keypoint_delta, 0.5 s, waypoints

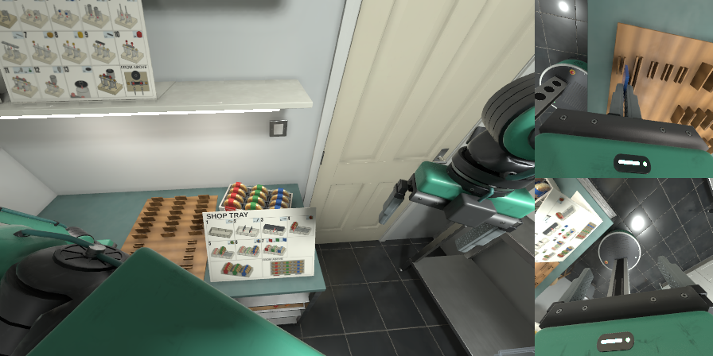R 273 285 173, 0 100 0, 90 0 -44, 110. L -561 702 259, 0 100 1, -7 -1 100, 4. Base. Head 26 43. Camera 810, 0 68 73, 100 0 0

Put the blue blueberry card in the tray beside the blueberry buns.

R500500501 L652433605501501493498501502 B500500500 E500500
